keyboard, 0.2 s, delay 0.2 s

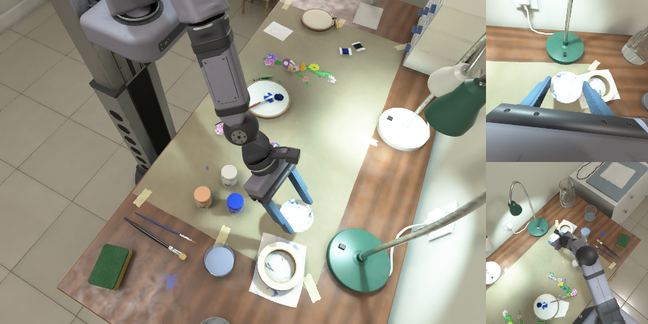R 155 684 229, 52 76 -38, -59 0 -81, 81. Camera 773, 3 88 47, 100 -3 0

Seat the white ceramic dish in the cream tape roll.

> a5 s7 x10
